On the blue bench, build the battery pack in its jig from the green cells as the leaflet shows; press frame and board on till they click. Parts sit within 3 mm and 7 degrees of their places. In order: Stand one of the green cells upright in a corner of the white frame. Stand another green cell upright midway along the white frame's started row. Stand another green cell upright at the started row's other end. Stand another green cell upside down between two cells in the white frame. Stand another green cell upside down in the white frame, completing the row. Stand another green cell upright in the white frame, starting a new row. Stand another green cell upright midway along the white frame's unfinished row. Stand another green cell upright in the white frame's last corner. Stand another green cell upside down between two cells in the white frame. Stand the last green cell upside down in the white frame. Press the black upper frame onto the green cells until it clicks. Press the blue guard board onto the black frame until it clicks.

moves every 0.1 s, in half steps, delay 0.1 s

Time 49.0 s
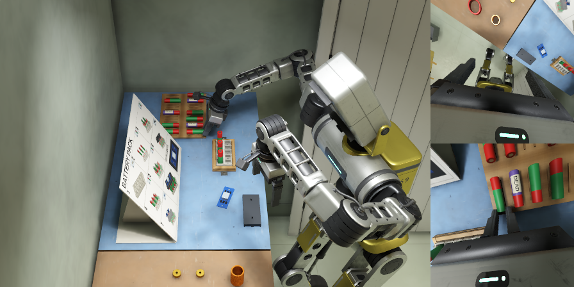C544 R491866640467594499499501600017e577801660 L534789503500600500464500593110e572749444

R501474494482518482500
R502470492479524479500
R504466488478524478500
R504464484478522478500
R504464482478522478500
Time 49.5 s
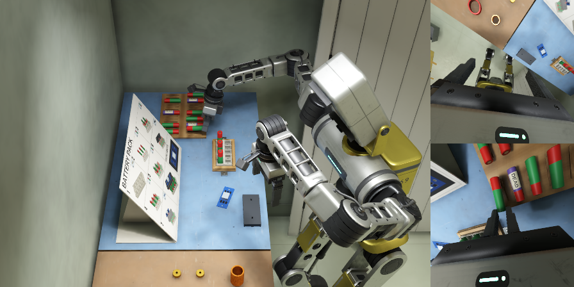C544 R492857637485598484521519596017e571800660 L534789503500600500464500593110e572749444

R505464480479524476500
R506464479477524475500
R507466477476522477500
R507470477478522478500
R507474477478522478500
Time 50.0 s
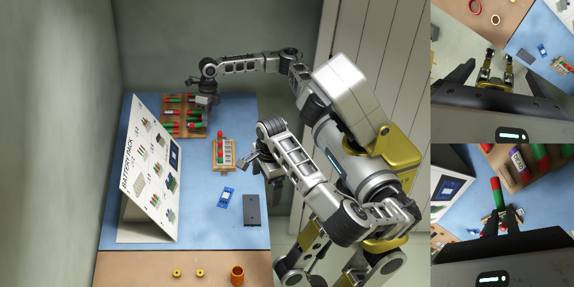C544 R494848631500594465546531583017e565798659 L534789503500600500464500593110e572749444

R508478475479522476500
R508480475479522476500
R510484476478524478500
R512488477478524478500
R512490477478522478500
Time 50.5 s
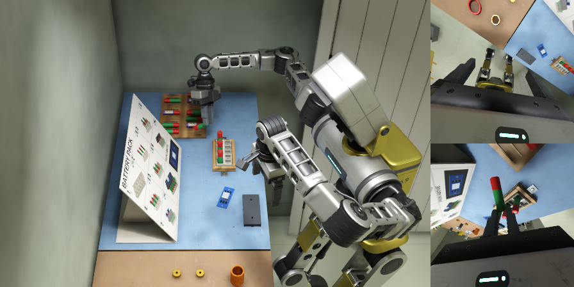C544 R496843625509584447567534566017e563797658 L534789503500600500464500593110e572749444

R512492477478522478500e503510499
R511494479478524478500
R512496481478524478500
R513500484479522476500
R513502484478522478500
